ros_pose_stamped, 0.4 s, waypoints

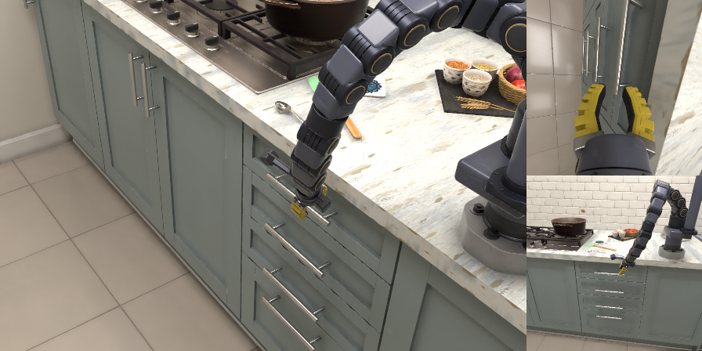R 319 165 98, 39 -42 -82, 1 -89 46, 26. Camera -383 832 875, 63 -50 -60, -60 -80 3
pose: {position: {x: 0.3186, y: 0.1645, z: 0.0977}, orientation: {x: 0.953, y: 0.051, z: 0.190, w: 0.231}}
gripper: {position: 0.0265}

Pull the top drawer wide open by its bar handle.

pose: {position: {x: 0.3505, y: 0.1246, z: 0.0400}, orientation: {x: 0.952, y: 0.050, z: 0.193, w: 0.230}}
gripper: {position: 0.0248}
